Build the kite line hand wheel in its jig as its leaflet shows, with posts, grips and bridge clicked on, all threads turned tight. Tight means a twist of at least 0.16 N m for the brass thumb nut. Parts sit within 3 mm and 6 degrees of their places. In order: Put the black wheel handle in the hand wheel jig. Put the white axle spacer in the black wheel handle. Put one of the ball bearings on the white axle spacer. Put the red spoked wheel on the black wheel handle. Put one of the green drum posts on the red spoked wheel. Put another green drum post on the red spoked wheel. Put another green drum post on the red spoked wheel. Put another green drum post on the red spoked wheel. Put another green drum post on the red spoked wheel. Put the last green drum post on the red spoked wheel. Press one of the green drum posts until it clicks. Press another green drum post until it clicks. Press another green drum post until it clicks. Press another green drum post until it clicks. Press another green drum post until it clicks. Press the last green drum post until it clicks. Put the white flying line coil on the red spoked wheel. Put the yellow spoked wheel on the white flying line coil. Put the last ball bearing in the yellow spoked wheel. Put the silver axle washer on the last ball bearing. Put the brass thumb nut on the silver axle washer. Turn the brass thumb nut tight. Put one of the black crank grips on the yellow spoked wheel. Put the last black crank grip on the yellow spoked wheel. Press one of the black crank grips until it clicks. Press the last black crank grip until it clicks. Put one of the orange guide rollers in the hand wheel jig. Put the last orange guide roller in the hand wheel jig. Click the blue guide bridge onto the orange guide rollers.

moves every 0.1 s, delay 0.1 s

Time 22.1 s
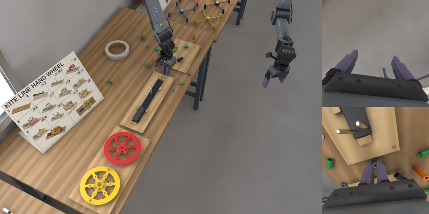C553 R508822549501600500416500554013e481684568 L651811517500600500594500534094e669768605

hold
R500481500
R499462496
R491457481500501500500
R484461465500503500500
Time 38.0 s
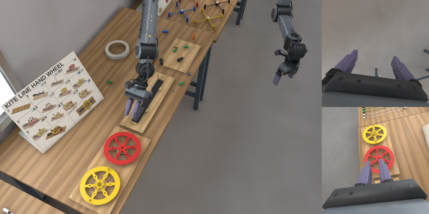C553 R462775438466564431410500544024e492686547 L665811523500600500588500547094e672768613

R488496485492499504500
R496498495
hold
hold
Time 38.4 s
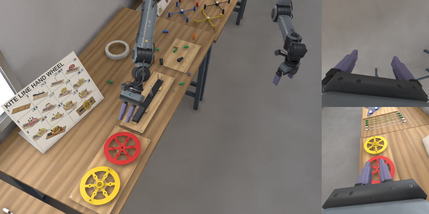C553 R459774434465558426410500543024e493689547 L665811523500600500588500547094e672768613

R500501500
R500504500e500504500 L500504500e500504500
R500511500e500511500 L500511500e500511500
R501518500e500518500 L500517500e500518500
R501523500e500523500 L500523500e500521500
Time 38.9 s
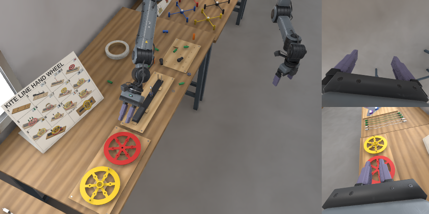C553 R459777434465558426410500543024e493694547 L665814523500600500588500547094e672773613

R500527500e500526499 L500527500e500521501
R499524500e500523499 L500524500e500520501
R500521500e500520500 L500520500e500520500
R500519500e500519500 L500518500e500520500
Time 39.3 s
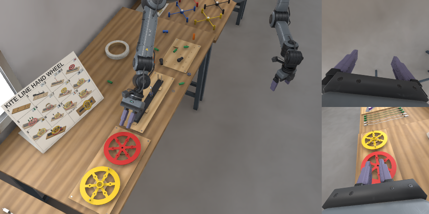C553 R459788434465557426410500543024e493705546 L665825523500600500588500547094e672782613

R501520500e500519500 L500520500e500520500
R500518500e500519501 L500519500e500520500
R500519500e500519501 L500519500e500520500
R500519500e500519500 L500519500e500520500
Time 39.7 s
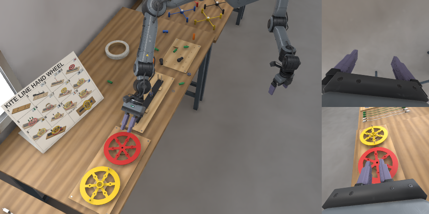C553 R459797434465557426410500543024e493713546 L665833523500600500588500547094e672791613

R500518500e500518501 L500517500e500520500
R500512500e499514501 L500512500e500518499
R500505500 L500505500
hold
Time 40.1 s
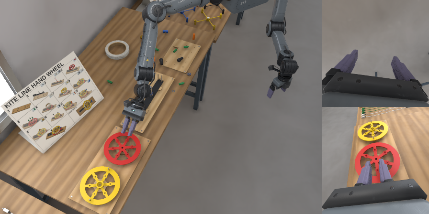C553 R459803434465558426410500543024e493719547 L666840523500600500588500547094e672798613

hold
hold
hold
R500514501
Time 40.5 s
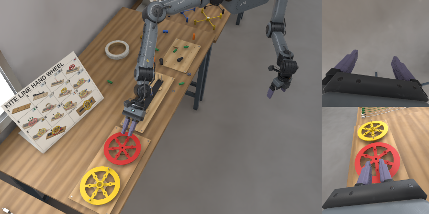C553 R459803434465558426410500543024e493719547 L665840523500600500588500547094e672798613

R499526501
R501527501
R501519500
R500509499
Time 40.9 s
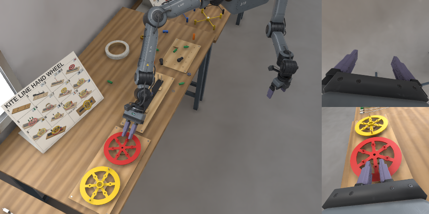C553 R459812434465558426410500543024e494727545 L666840523500600500588500547094e672798613

hold
R499500500
R500500501500500500476
hold
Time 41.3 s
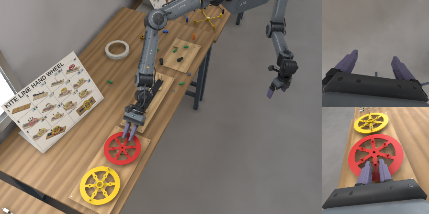C553 R459814434465557426410500543024e494727545 L665840523500600500588500547094e672798613

R500500500
hold
hold
hold
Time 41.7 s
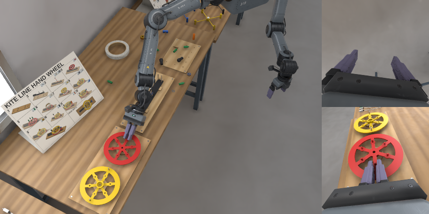C553 R459814434465557426410500543011e494727545 L665840523500600500588500547094e672798613

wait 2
R500492500
R499485499
R495480494
R491481488
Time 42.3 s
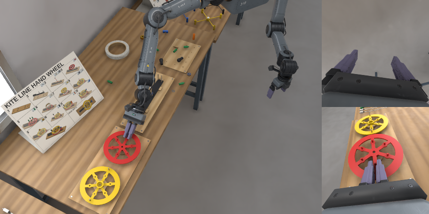C553 R459810434465558426410500543011e493724545 L666840523500600500588500547094e672798613

R485488482
R482498477
R481503476
R482504479
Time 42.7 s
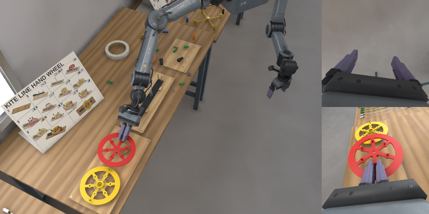C553 R452806425465558426409500543011e498735541 L665840523500600500588500547094e672798613

R489503487
R497503495
hold
hold
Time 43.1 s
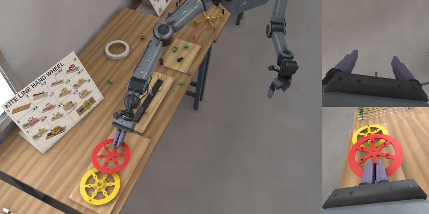C553 R448807420465558426410500543011e503741536 L666840523500600500588500547094e672798613

hold
hold
R500512499
R501522499
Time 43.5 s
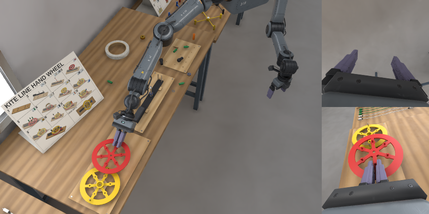C553 R448808420465557426410500543011e505742535 L665840523500600500588500547094e672798613

R509516501
R514504503500500500500
R514498504501500500500
R516497503502500499500
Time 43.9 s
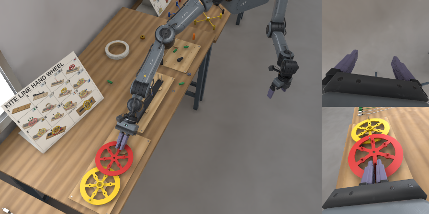C553 R452813421465558426410500543011e503742537 L666840523500600500588500547094e672798613

R518497501503500498500
R518497501503500498500
R517498501503499498500
R516499501503499499500
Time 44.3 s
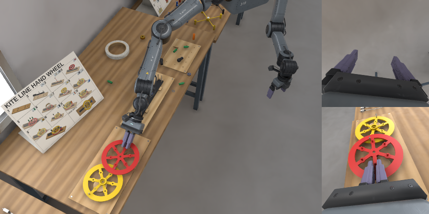C553 R460812422466562429410500543011e500738539 L666840523500600500588500547094e672798613

R517499501502500499500
R518500501
R518501502
R518500502
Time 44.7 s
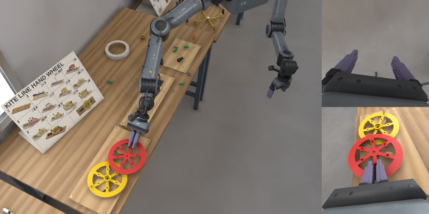C553 R467812423467564430410500543011e499736540 L665840523500600500588500547094e672798613

R518500504
R517500505
R516500508
R515500510
